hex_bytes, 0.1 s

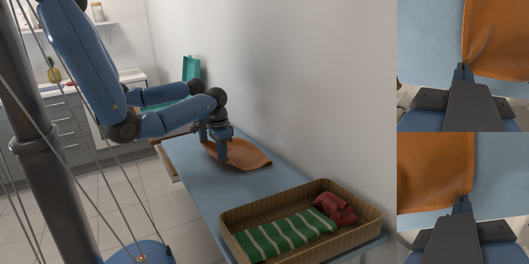R 37 472 834, 2 100 0, 35 0 -94, 5. L -31 472 1018, 2 100 1, 34 0 -94, 6. Base. Camera 540, -4 40 92, 99 11 0

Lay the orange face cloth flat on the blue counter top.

70E7FD88D7FF7F2805EF97168048928007D9802F01800800800
